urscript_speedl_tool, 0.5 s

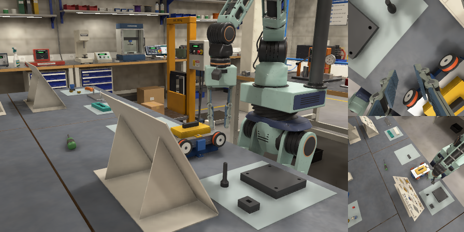R 148 282 996, 1 100 2, -100 1 1, 36. Base. Camera 442, 0 26 97, 100 0 0

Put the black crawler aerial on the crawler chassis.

speedl(in_tool([0.211, -0.007, 0.007, 0.00, 0.00, -1.11]), a=5)
rq_move(189)
set_base([0.000, 0.000, 0.000])
